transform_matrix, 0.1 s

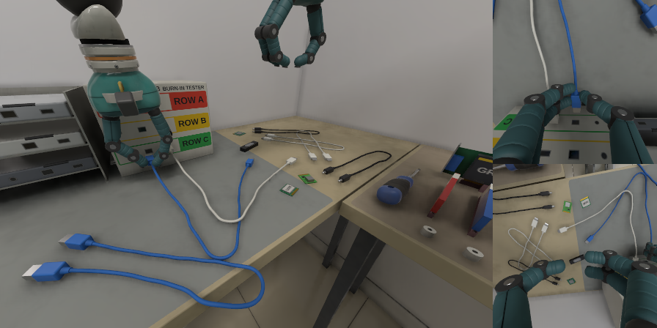R 423 -315 212, 9 -1 -100, 10 100 0, 25, tips 0 -21 130, 12 21 131, -12 21 130. L 517 -60 59, 10 -6 -99, 9 99 -5, 7, tips 0 15 146, 12 -7 147, -12 -11 147. Base. Head -34 29. Camera 179 -52 199, 72 -50 -48, -57 -82 0
right matrix: -0.991 0.099 0.095 0.423 0.098 0.995 -0.013 -0.315 -0.096 -0.003 -0.995 0.212; gripper: 0.025; thumb: 0.000 -0.021 0.130; index: 0.012 0.021 0.131; middle: -0.012 0.021 0.130
left matrix: -0.991 0.094 0.096 0.517 0.089 0.994 -0.056 -0.060 -0.100 -0.047 -0.994 0.059; gripper: 0.007; thumb: 0.000 0.015 0.146; index: 0.012 -0.007 0.147; middle: -0.012 -0.011 0.147
base: 0.000 0.000 0.000
head: -0.601 0.498

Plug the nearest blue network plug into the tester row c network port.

right matrix: -0.991 0.099 0.095 0.423 0.098 0.995 -0.012 -0.315 -0.095 -0.003 -0.995 0.211; gripper: 0.026; thumb: 0.000 -0.022 0.130
left matrix: -0.990 0.102 0.093 0.527 0.097 0.993 -0.061 -0.062 -0.098 -0.051 -0.994 0.058; gripper: 0.000; thumb: 0.000 0.005 0.142; index: 0.012 0.001 0.143; middle: -0.012 -0.002 0.143
head: -0.600 0.498
